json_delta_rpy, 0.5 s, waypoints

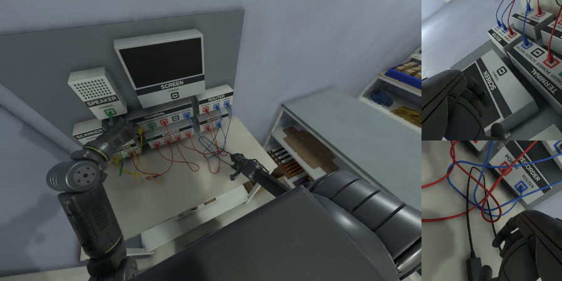R 401 -303 889, 12 -8 -99, 99 -10 13, 16, tips 14 19 91, 14 59 92, 5 36 62, -8 34 55, -18 33 50. L 539 97 1239, 98 5 -18, -5 100 0, 14, tips 14 -21 90, 14 -58 91, 5 -37 62, -8 -34 55, -18 -33 50. Base. Head -25 52. Camera 120 -33 1575, 56 -26 -79, -42 -91 0

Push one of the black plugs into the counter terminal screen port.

{"right": {"position": {"x": -13.7, "y": -10.4, "z": -12.4}, "rotation": {"roll": 16.8, "pitch": 1.5, "yaw": -34.9}, "grip": 0.21, "thumb": {"thumb_x": 0.0, "thumb_y": 0.1, "thumb_z": 0.0}, "index": {"index_x": -0.1, "index_y": 0.0, "index_z": 0.0}, "middle": {"middle_x": -0.8, "middle_y": 0.0, "middle_z": -0.4}, "ring": {"ring_x": 0.0, "ring_y": 0.1, "ring_z": -0.5}, "little": {"little_x": 0.2, "little_y": 0.0, "little_z": 0.1}}, "left": {"position": {"x": 0.0, "y": 0.1, "z": 0.0}, "grip": 0.18, "thumb": {"thumb_x": -0.4, "thumb_y": -0.4, "thumb_z": -0.4}, "index": {"index_x": 0.0, "index_y": 0.2, "index_z": -0.1}, "middle": {"middle_x": 0.0, "middle_y": 0.0, "middle_z": 0.1}, "ring": {"ring_x": 0.0, "ring_y": -0.8, "ring_z": -0.7}, "little": {"little_x": 0.2, "little_y": 0.0, "little_z": 0.1}}, "base": {"forward": -0.1, "left": 0.0, "turn_left": 0.0}}
